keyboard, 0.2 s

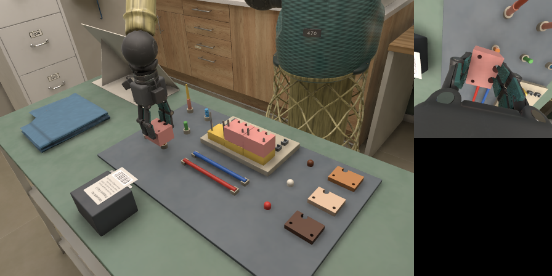R -194 498 775, 0 100 0, 70 0 71, 54. Base. Camera 618, -6 58 81, 100 10 0

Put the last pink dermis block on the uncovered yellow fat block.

> d40 r21 w8 x10
